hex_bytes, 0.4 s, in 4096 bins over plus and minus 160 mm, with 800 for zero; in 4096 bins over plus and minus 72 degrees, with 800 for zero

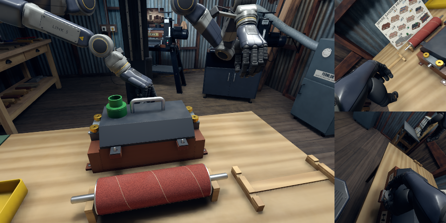R -92 291 596, 0 100 0, 100 0 2, 22, tips 15 29 124, 24 66 125, 6 66 125, -10 41 58, -21 40 52. L 241 160 567, 0 100 0, -5 0 100, 37, tips 14 -21 124, 21 -73 125, 4 -73 125, -12 -74 122, -28 -76 109. Base. Camera 397, 0 48 88, 100 0 0

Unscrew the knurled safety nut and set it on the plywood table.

7E780D7FA8017F55A8ED08008008008008008008008008008008008008008008007FC8057FF8008008009C6800800800800800800800800800800800800800800800800800800
